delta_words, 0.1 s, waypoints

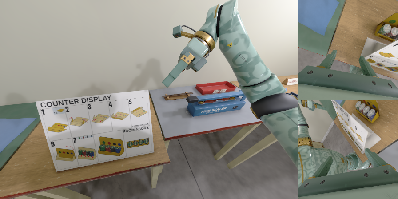R 60 160 282, -63 72 -27, 21 50 84, 100. L -513 265 146, -11 94 31, 95 1 31, 70. Base. Camera 1363, 0 64 77, 100 0 0

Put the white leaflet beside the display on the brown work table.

done
